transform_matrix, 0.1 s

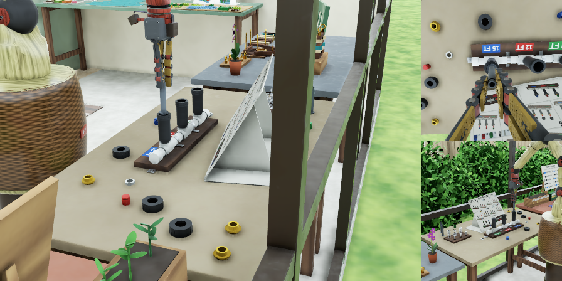R 491 -130 245, -1 0 -100, 27 96 0, 15. Base. Camera 743 -1494 633, -8 92 -38, 100 8 -1
matrix: -0.963 0.268 -0.007 0.491 0.268 0.963 0.002 -0.130 0.007 0.001 -1.000 0.245; gripper: 0.015
base: 0.000 0.000 0.000

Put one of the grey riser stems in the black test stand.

matrix: -0.963 0.269 -0.005 0.491 0.269 0.963 0.004 -0.131 0.006 0.002 -1.000 0.239; gripper: 0.010
